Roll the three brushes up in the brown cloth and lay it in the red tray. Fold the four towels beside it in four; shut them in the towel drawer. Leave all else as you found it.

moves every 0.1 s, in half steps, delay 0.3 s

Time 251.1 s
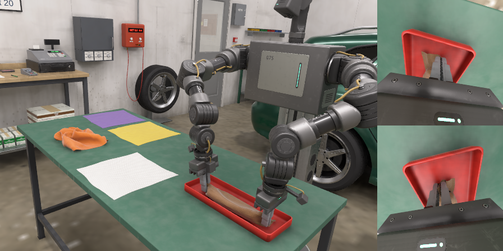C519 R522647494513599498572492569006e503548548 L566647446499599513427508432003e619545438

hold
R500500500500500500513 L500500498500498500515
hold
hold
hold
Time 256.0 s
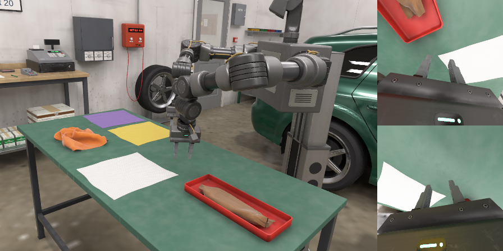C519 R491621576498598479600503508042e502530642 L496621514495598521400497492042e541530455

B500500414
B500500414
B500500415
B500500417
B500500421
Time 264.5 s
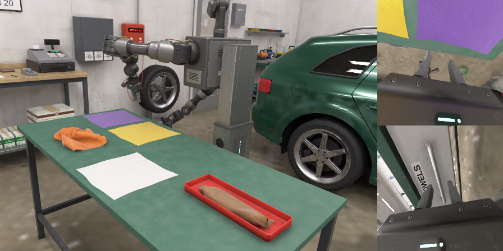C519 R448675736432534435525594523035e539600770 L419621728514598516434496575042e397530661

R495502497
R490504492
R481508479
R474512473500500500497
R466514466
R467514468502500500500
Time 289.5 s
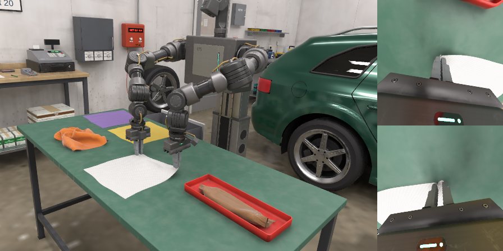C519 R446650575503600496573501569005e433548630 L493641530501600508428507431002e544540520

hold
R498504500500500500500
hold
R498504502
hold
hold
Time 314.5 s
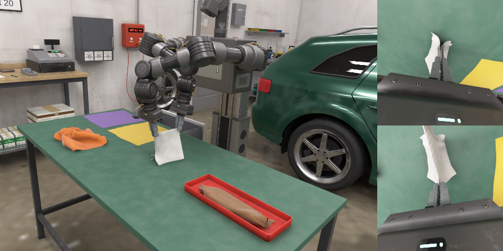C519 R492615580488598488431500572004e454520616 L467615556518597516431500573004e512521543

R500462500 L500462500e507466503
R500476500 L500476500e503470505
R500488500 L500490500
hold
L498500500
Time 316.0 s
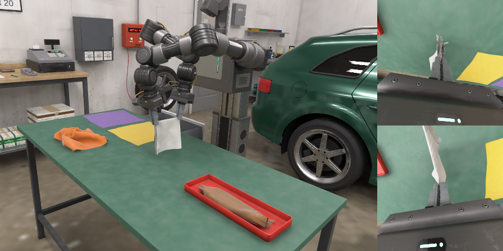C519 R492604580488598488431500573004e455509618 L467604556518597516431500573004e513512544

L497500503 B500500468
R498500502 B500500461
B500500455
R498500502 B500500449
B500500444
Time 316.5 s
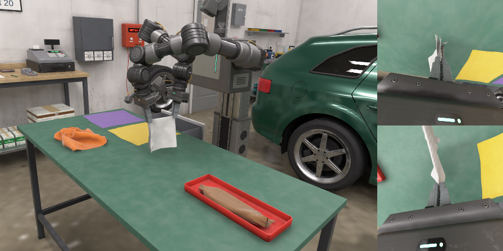C519 R485604585487598489437500578004e452509625 L458604564519597515438500578004e505512547

R498500502500502500500 L498498502 B500500438
B500500434
B500500429
B500500425
B500500421
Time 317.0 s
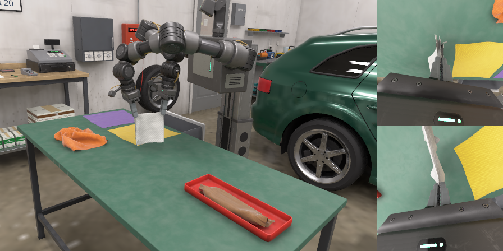C519 R469604600485598492455500589004e446509645 L439604584522597511455500589004e482512558

L500500502 B500500419
B500500417
B500500415
B500500415
B500500414
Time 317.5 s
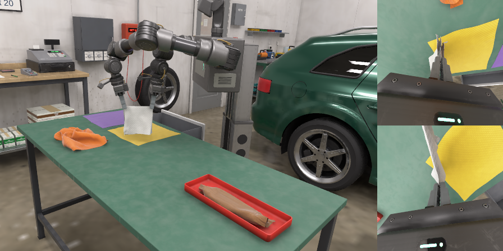C519 R452604628483599497486500599004e444509681 L419604623524597503485500599004e450512587

B500500414
R502498500 B500500412
B500500414
B500500416
B500500419
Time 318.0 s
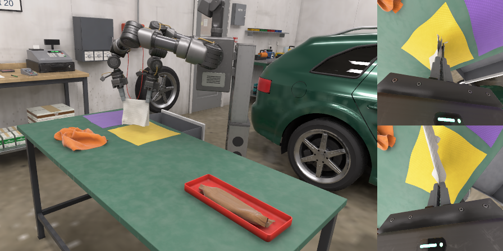C519 R445604661483599503517500599004e454509713 L412604666524597496517500599004e430512623

B500500423
B500500425
B500500429
B500500435
B500500440
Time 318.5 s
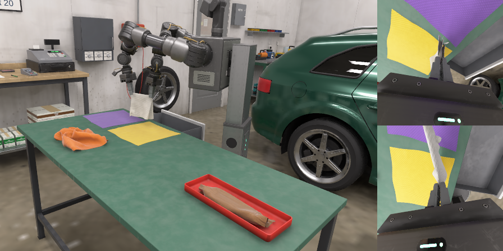C519 R447604689484599507543500590004e468509735 L417604703522597489542501591004e423512652

B500500445
B500500450
R500500498 L500500498 B500500456
B500500463
R500500498 L498500498 B500500469
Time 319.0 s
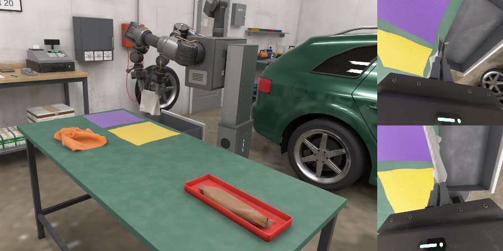C519 R456604713486599511563500577004e489509754 L430604734518597484563501578004e424512687

B500500477
B500500484
R499500496 L499498496 B500500490
hold
hold
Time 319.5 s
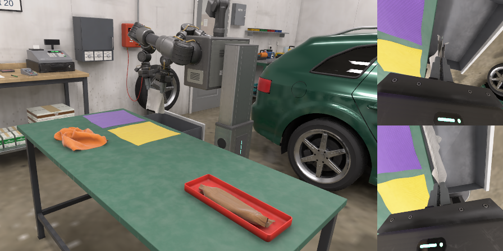C519 R461604722488598512571500570004e499509760 L437604747517597482571501571004e426512700

hold
L500500500
hold
hold
hold
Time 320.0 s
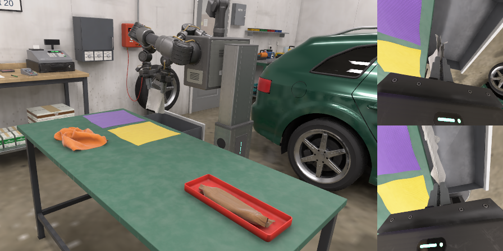C519 R461604723488598512572500570004e499509760 L438604747517597483571500570004e426512701

hold
hold
R500508500e500508500 L500508500e500508500
R500524500e500524500 L500524500e500524500
R500542500e500542500 L500542500e500542500
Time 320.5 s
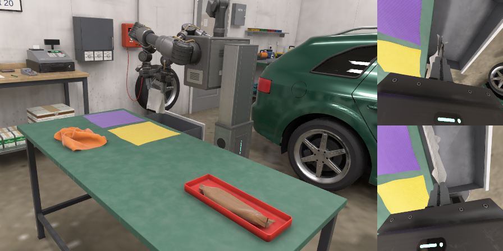C519 R461604723488598512572500570004e499509760 L437604747517597483571500570004e426512701

R500554500e498554500 L500554500e500552500
R500558500e498556500 L500558500e500554502
R500554500e498552500 L500554500e500552502
R502544500e500544500 L502544500e500546500
R500528500e504532499 L500526500e502532498
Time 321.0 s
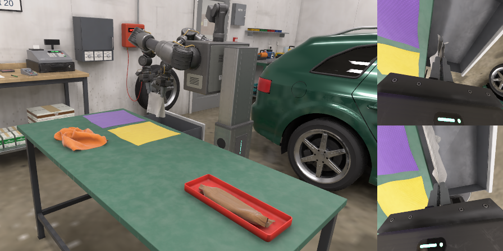C519 R461614723488599512572500570004e499519760 L437614747517597482571500570004e426522701

L500510500
hold
R502496500
hold
hold
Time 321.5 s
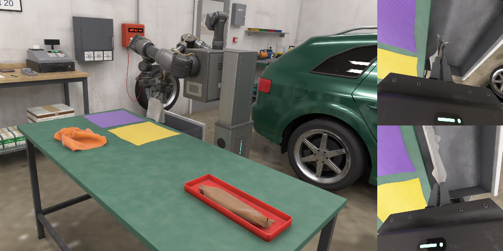C519 R461621723488598512572500570004e499526760 L437620747517597483571500570004e426529701

hold
R503506495498500500500 L503506497498500502500
R506514490497500503500 L508512490497500503500
R513526483493502508500 L515526483493502506500
R517538476490502510500 L517538476492502510500
R522554469486502513500 L522554471486502513500
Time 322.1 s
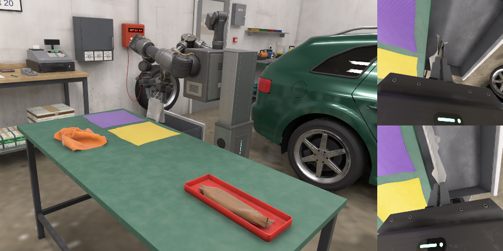C519 R461621722488599512572501570004e499525760 L438620747516597482571501570004e427528701

R521564465485502516500 L521564467485502516500
R519570463483502518500 L521570467483502518500
R515572464483502518500 L515572466483502518500
R508572463481500518500 L509572465481502518500
R503572465481500518500 L500572463481500518500
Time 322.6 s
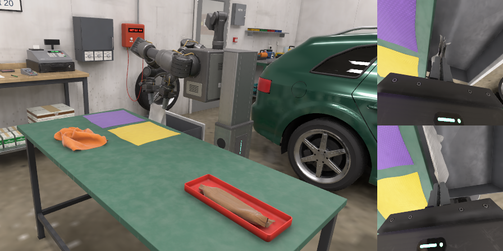C519 R465631716479598504572513568004e499535764 L442631741508596474572513569004e429534705

R496566474485500516500 L496566472485500517500
R494558483488500513500e513564514 L495558485488500513500
R494542491491500508500 L494542493493500508500
R497528497495500505500 L497526497497500505500
R503514503 L502514502
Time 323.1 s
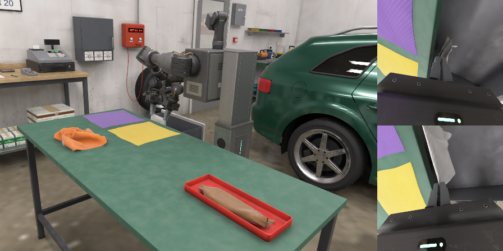C519 R467648708465593491569532564004e500555769 L444648733494592460569533565004e437547712

R510508508502500500500 L510508508
R520508518503500497500 L520508518503500497500
R528512527505500495500 L528512527505500495500
R534518534505500493500 L534518534507500494500
R538524535507500492500 L539524537507500492500
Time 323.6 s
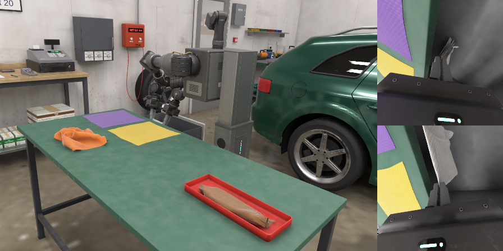C519 R467655708462591487568537563004e502561771 L444655732490590458567537564004e442553715

R539530537509500492500 L539530537508500490500
R536532533510500490500 L536534533510500490500
R533538532512500487500e504522501 L533538532512500489500
R531540528512500487500e509536502 L531540530512500489500
R531542530512500487500e511540502 L529542529512500489500e507540496
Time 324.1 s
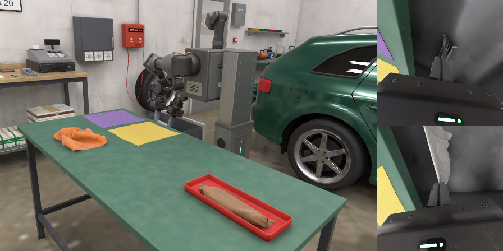C519 R475660715466594492570531565004e505563775 L452659740495592462569530565004e447558718

R531542530512500489500e508532498 L531542528512500489500e508544498
R531542528510500490500 L531542528512500489500e515540501
R530542526510500490500e513536501 L529542529510500490500e522532506
R528542527509500492500e520546508 L528542527509500492500
R531546528509500492500e522550508 L528546527509500492500
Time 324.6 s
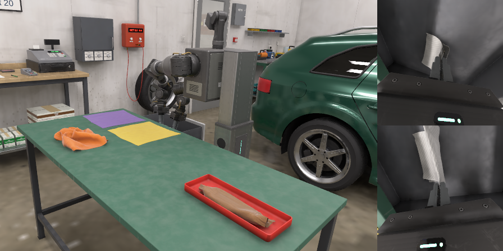C519 R483669723476597501572517567004e507570775 L459669747504596471571518568004e450567718

R529544529509500492500e517536504 L529542529509502492500
R529542529509500492500e513528501 L529542529509500492500
R528536527507500492500 L529536529509500492500
R528530525507500494500e518528508 L526530527507500494500
R523520520505500495500e521528510 L523520522505500495500
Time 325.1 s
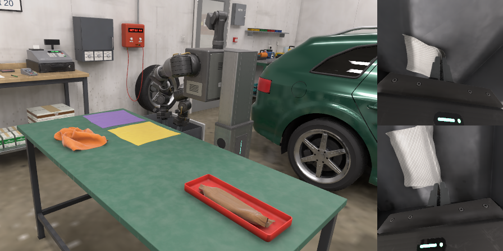C519 R490680729483598508573507568004e511580776 L466680754511597477572508568004e457575719

R515512513e521524510 L516512515
R508504507 L506506507502500500500
hold
R500500500
hold
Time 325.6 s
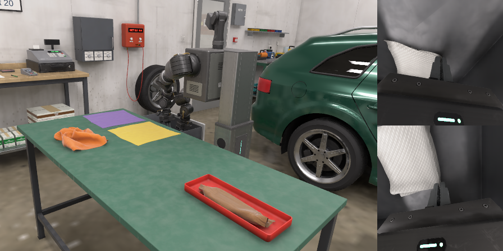C519 R496686735488598512573500568004e515586778 L472686760516597482573501569004e466583719

hold
R500496500502500498500 L500494500502500498500
R502490500 L500490500
R502480502505500495500 L502480502505500495500
R505470503507500492500 L505472503507500492500e451482490
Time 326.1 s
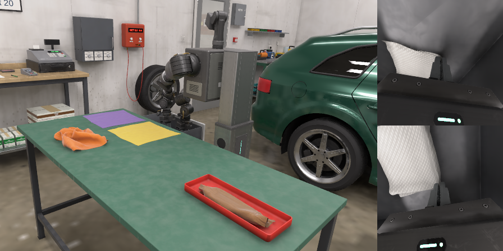C519 R496687735488598513573500568004e515587778 L473686760516597482573500569004e466583719

R506458507510500490500 L506458507510500490500
R508450509512500489500e462452477 L508450509512500487500
R510446510512500489500e457438472 L511444512512500487500
R515444513512500487500e462436475 L515444513510500488500
R517446515510502488500e469438480 L517446515510500490500
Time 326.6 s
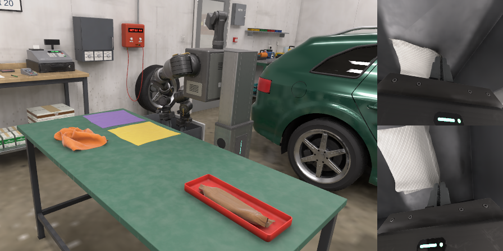C519 R497679736494598518573491568004e510580775 L474679761522597488573491568004e454577717

R518446517510500490500e471436478 L518446517510500490500
R520450518510500490500e476438483 L518448519510500490500
R521450522510500488500e480438482 L521450520510500488500
R526454525510500488500e482436481 L526454525510500488500
R528456527510500490500 L529458529510500490500
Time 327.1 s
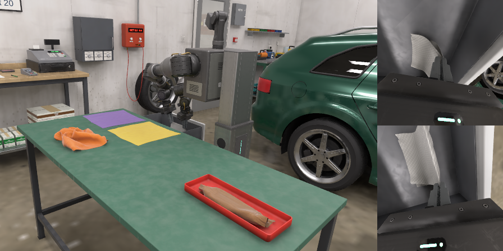C519 R501666740503596527571479567003e502565770 L477665765531595497571479567004e443569714

R528466525510500490500 L528466527509500492500
R523474522509500492500 L523474522507500492500
R516484515505500493500 L517482515505500493500
R510488510 L510490510
R505494505502500498500
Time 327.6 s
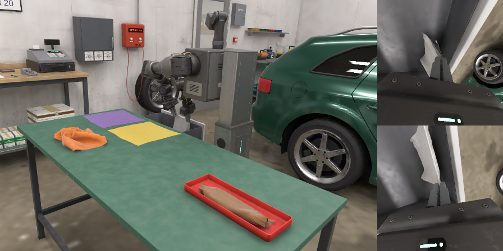C519 R507656746511593534569468565003e500554768 L484656771539592503569469565004e442566713

L502498502502500500500
hold
hold
hold
hold
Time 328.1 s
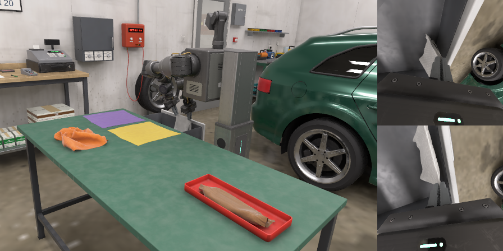C519 R508655747512593536568466564003e500553768 L485655772540591505569466564004e442566713

hold
hold
hold
L500500500
hold
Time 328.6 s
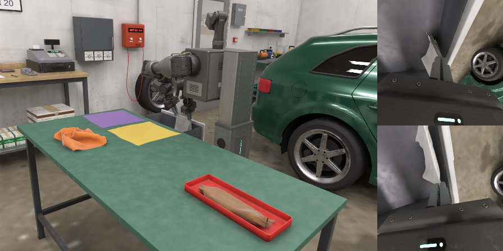C519 R508655747512593536568466564003e500553768 L485655772540591505569466564004e441566713

hold
hold
hold
hold
hold
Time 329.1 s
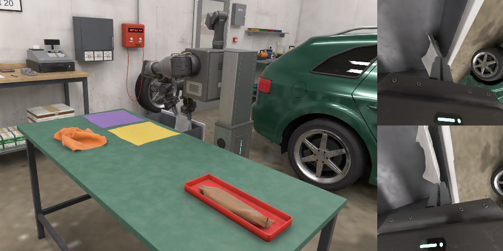C519 R508655747512593536568466564003e500553768 L485655772540591505569466564004e441566713

hold
hold
hold
hold
hold
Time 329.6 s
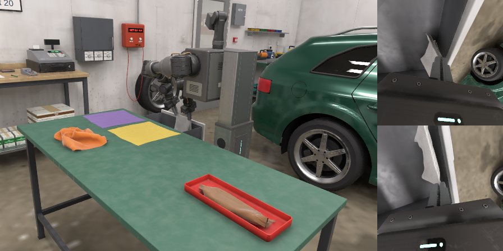C519 R508655747512593536568466564003e500553768 L485655772540591505569466564004e441566713

hold
hold
hold
hold
hold
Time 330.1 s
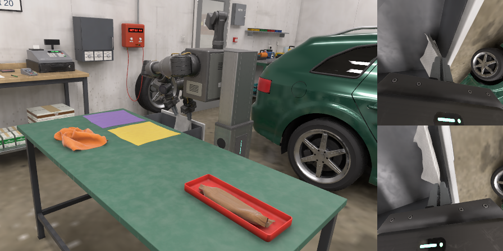C519 R508655747512593536568466564003e500553768 L485655772540591505569466564004e441566713

hold
hold
hold
hold
hold
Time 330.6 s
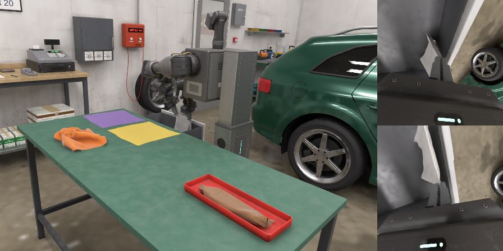C519 R508655747512593536568466564003e500553768 L485655772540591505569466564004e441566713

hold
hold
hold
hold
hold
hold
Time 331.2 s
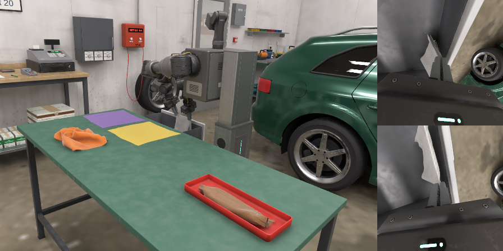C519 R508655747512593536568466564003e500553768 L485655772540591505569466564004e441566713

hold
hold
R497502497 L497502497
R494506493 L492506493
R486510485 L485510487
R479514480 L479514480
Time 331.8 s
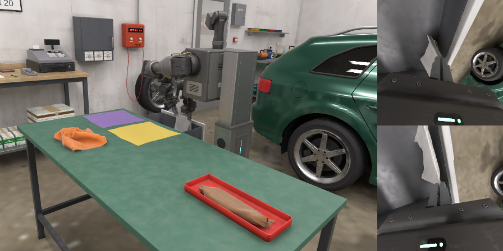C519 R508655747512593536568466564003e500553768 L485655772540591505569466564004e441566713

R471516471498500502500 L471516471498500502500
R466518466495500505500 L466518466495500505500
R464516465493500508500 L464516465493500506500
R464516465493500508500 L462514465493500506500
R461514463493500508500 L461514463493500508500
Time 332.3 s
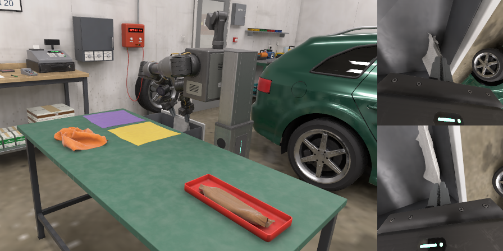C519 R503658742511593535569468565003e498556764 L479658766539592504569468565004e436567710

R461516463491500508500 L461516463492500510500
R461520463488500511500 L463520463490500512500
R466526466487500515500 L466526466486500513500
R469532470483500518500 L467532468483500516500
R469536472483500518500 L469536472481500518500
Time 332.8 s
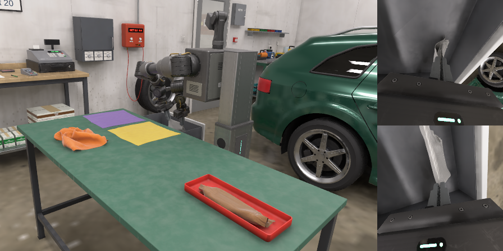C519 R494662733505596528571477567003e497559760 L470662758532595498571477567004e432567707

R469538472481500518500e526554533 L471536471481500518500
R471538471483500518500e533568538 L472538473483500518500
R472538473483500518500e539574539 L472540473483500518500
R474538473483500518500e540570534 L472540473483500518500
R474538473481500518500e544570531 L472538473483500518500
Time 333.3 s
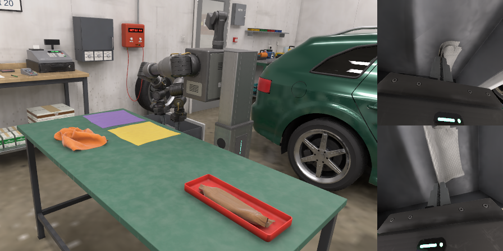C519 R487670726492598516573494568003e499566764 L463670751520597486573495569003e437569710

R474540473483500518500e540562526 L474538473483500518500
R472540473483500518500 L474538473483500518500
R472538473483500518500 L474538473483500518500
R475534477485500517500 L475536477485500517500
R479530480487500515500 L479530480487500515500
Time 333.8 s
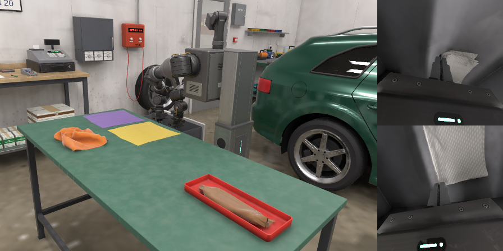C519 R479681719477597501572516567003e510585772 L456680744505595471572517568003e450577715

R484520485490500512500 L485520487492502510500
R492512490491500508500 L490512492495502507500
R494506493 L495506495497500505500
hold
hold
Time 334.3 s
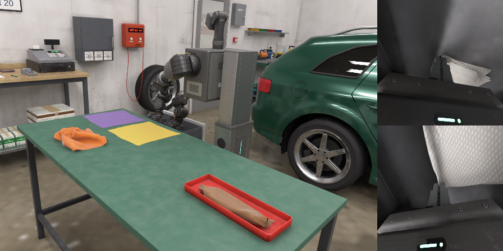C519 R474687715466594492570530565003e516592774 L451687740495592462570530565003e463585717

hold
R500500498500500500516 L500500498500500500516
R497500497 L497500497
R497500495498500502500 L495500495498500502500
R495500495 L493498495
R495500495497500503500 L495500495497500503500
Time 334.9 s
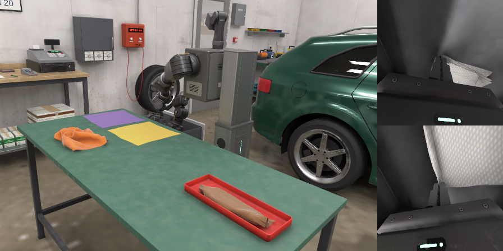C519 R474687715466594491570531565006e516593775 L451687739495592461569531565006e464586717

R492496493497500505500 L492496493497500505500
R490482492495500505500 L492484490495500505500
R490466490493500506503 L488464490495500505503
R495448495 L495450495
R505442503500500500500e487460515 L505442503
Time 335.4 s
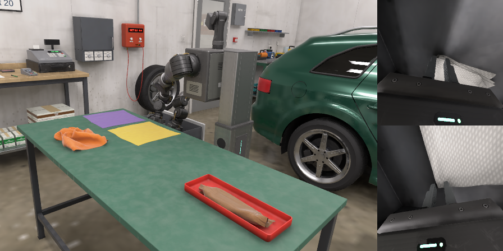C519 R473687713464593490569534564019e517593775 L450687738493591460568534565019e465587717

R510436510505500497500e477448507 L512436510503500495500
R515438513509500492500 L515436513507500492500
R515438513510500490500 L516436515510500490500
R516438515512500487500 L517438515510500490500
R516438517512500487500 L516438517512500487500e450438488
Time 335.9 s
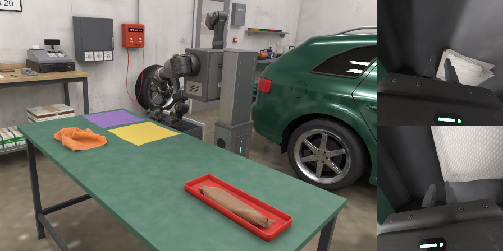C519 R473676713462592488568536563022e515586778 L449676738491590458568536564022e456576718

R518438517512500487500 L516438517510500488500e461436488
R517438515512500489500 L516436515510500488500e464434487
R515438513512500489503e469426480 L517436513510500488503
R513436512512500487500e467406470 L513436512512500487500
R513436512513500485500e467398462 L513438512513500485500
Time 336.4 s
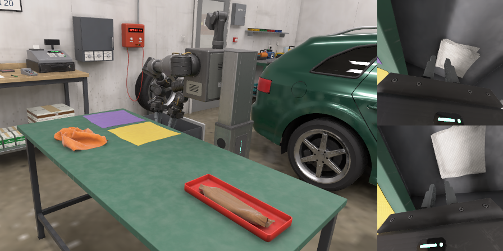C519 R477659717472596497571523566022e506569775 L454659742500595467571523567022e442558715

R513434512515500483500e470390455 L512436510515500484500
R510438510515500483500e479404458 L512438510515500484500
R508452509512500487500e487430468 L510450508512500487500
R507468505509500492500 L505468505506498490500
L503484503503500495500
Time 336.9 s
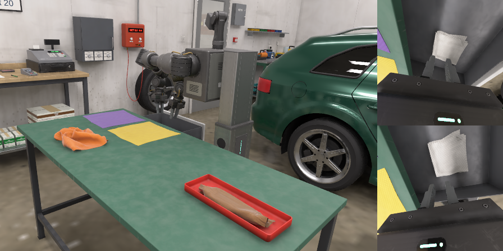C519 R480645720481598506573510568025e500550769 L457645745510597476573509568025e433549710

R502496502502500498500
R500500500 L500500500500500500500
hold
hold
B500500501
